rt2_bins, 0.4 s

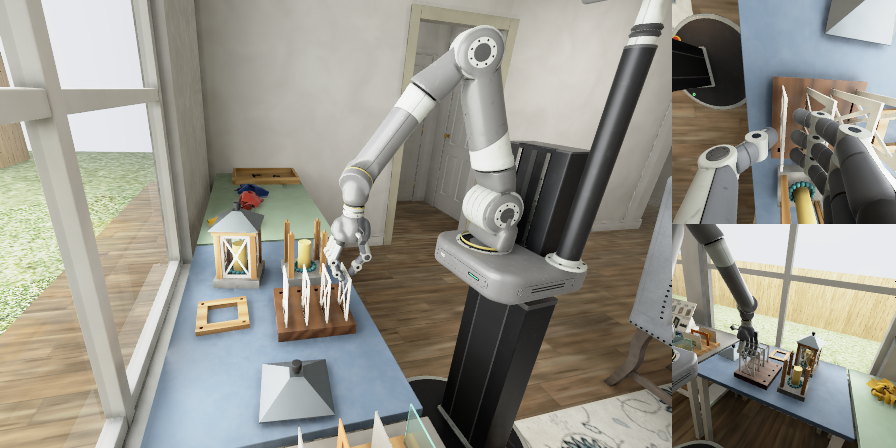R 418 -150 180, 5 -1 -100, 99 -11 5, 16, tips 0 -21 176, 30 20 179, 0 19 179, -30 20 179. Base. Camera 771 648 665, -34 -87 -36, -94 34 6

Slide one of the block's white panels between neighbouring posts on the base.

0 128 128 128 128 128 128 255 128 131 128 128 123 127 128 123 127 128 123 127 128 128 128
